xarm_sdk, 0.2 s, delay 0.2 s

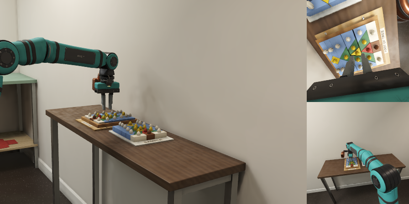R 711 411 80, 0 0 -100, -99 -12 0, 21. Camera 312 -1240 437, 35 92 -19, 93 -36 3
arm.set_servo_cartesian([710.9, 411.0, 79.7, 180.0, 0.1, -83.3])
arm.set_gripper_position(160)

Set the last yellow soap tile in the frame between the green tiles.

arm.set_servo_cartesian([676.7, 391.9, 161.1, 180.3, -0.1, -83.3])
arm.set_gripper_position(563)
